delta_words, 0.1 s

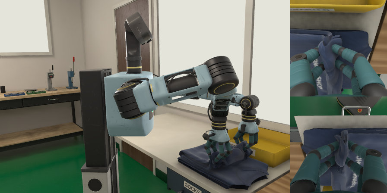R 302 431 927, 0 100 0, -55 0 83, 8, tips 17 -4 130, 19 21 130, -19 14 128, -19 -11 127. L 472 431 1026, 0 100 1, 56 1 -83, 7, tips 20 -7 126, 19 -31 130, -19 -27 130, -19 -3 128. Base. Camera 532, -1 16 99, 100 3 0

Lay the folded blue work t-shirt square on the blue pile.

R right 3 down 10 near 5 tipaway 0 close 8t501528481i500460476m500468480r500526484 L right 3 down 10 near 4 tipaway 0 close 7t499481486i500540482m500540480r500470473 B500500500
